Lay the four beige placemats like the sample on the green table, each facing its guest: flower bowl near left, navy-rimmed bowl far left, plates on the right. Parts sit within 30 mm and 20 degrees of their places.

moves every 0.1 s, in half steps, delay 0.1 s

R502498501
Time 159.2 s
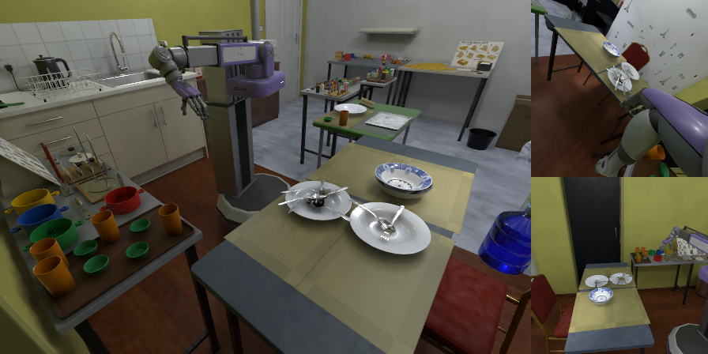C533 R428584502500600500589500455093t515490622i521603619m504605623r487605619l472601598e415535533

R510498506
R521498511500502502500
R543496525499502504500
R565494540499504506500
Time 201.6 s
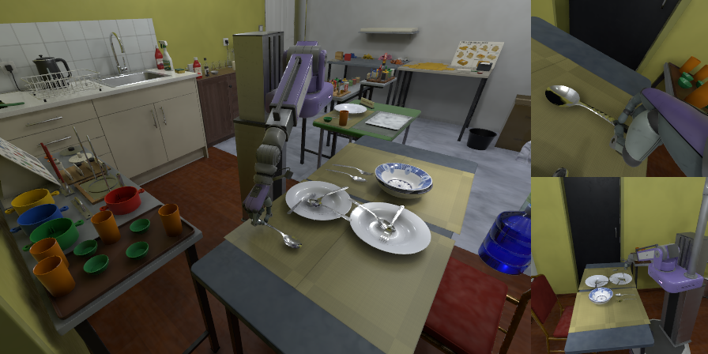C533 R494652413521597488436505424000t517537604i519556603m507533570r492529564l483531557e506593464

R502514501500500500500t501507496
Rt501504498i501496497m500500503r500500502l500500502
Rt501499500i500503501m500501507r500501507l500500505
R500498500t500494501i499508502m499501512r500500509l500500510
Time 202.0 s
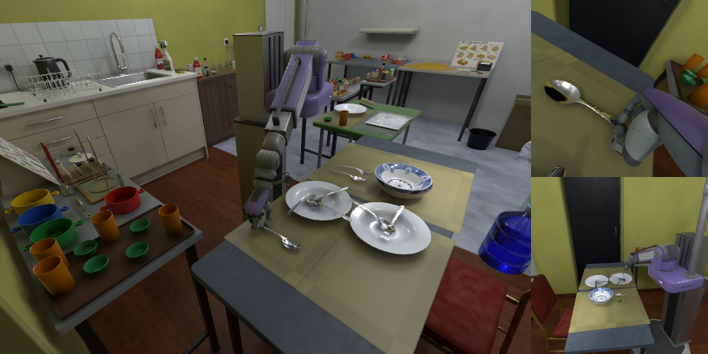C533 R494655413522597488436505424000t518537604i519556603m507532572r492529566l482531558e506595464

Rt499493501i498509502m499503513r499502510l500501510
Rt500495501
Rt500498499m500503505r500501503l500502505
Rr500501502l500501502
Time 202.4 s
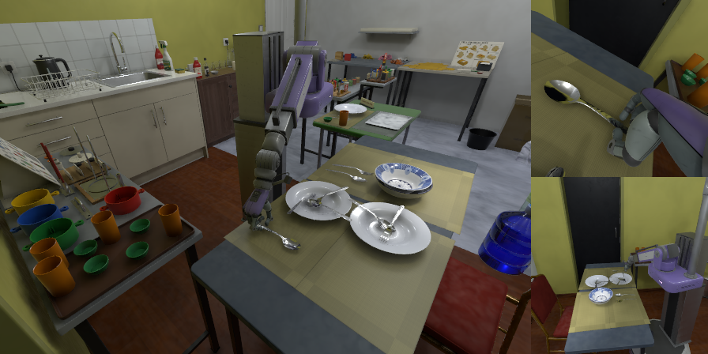C533 R494655413521597488436505424004t517531605i518565605m506535585r491531577l482531569e506595464

Rt500500499i500499500l500501502
Ri500499500
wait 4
R502500501
hold
hold
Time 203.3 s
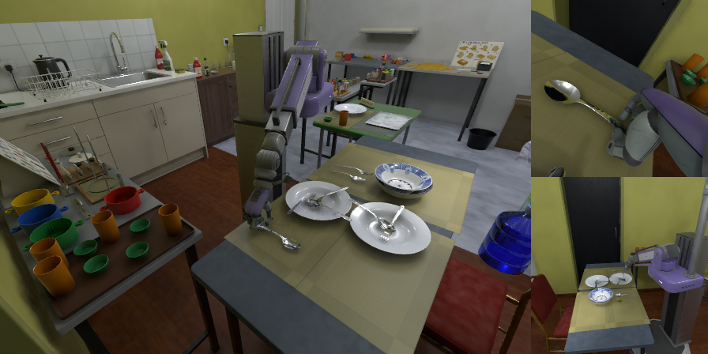C533 R494655413521597488435505424005t518531604i518565605m506536587r491532579l481532571e507595464

R502498500
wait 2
R500490500
R500480502
R503466503500502500500
R507458504500506500500t500499500i500501500
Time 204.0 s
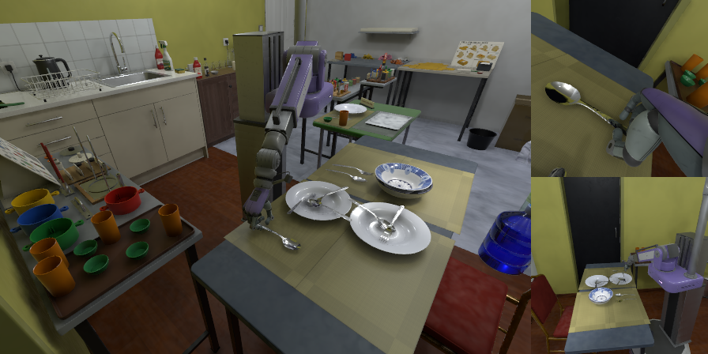C533 R494653413521597488436505424005t518531604i518565605m506536587r491532579l481532571e507593464

R513456509502514501500
R520462514503522503500
R527474518505532503500
R530482522505538503500
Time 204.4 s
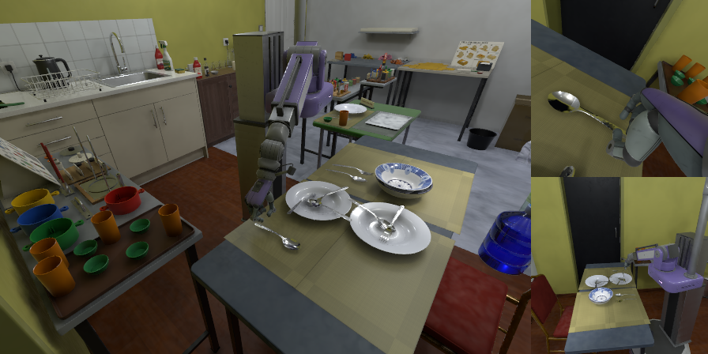C533 R496646415520597487429505430006t518530604i518565605m506537587r491532579l481532571e511587465

R532488523505542505500
R535490525505542505500
R534490523505542503500
R532492523505542503500
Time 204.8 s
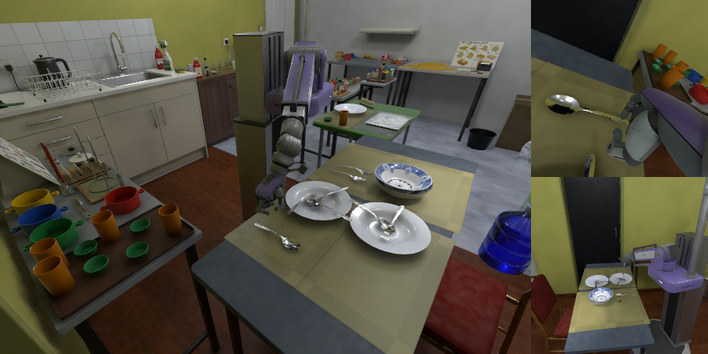C533 R503643419513598486411505454006t518530604i518565605m506537587r491532579l481532571e525583465

R532492523507542502500
R534492523506542501500
R534492523506542501500
R532492523506542501500
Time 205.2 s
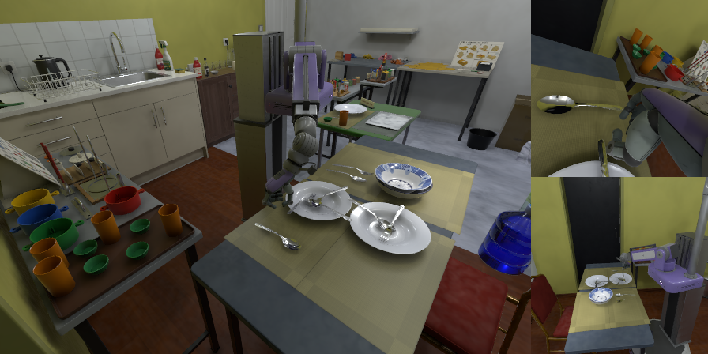C533 R509641424507599486402505482006t518530604i518565605m506537587r491532579l481532571e535582462

R532490523508542500500
R532492523508542498500
R532492523508542498500
R532492523508542498500
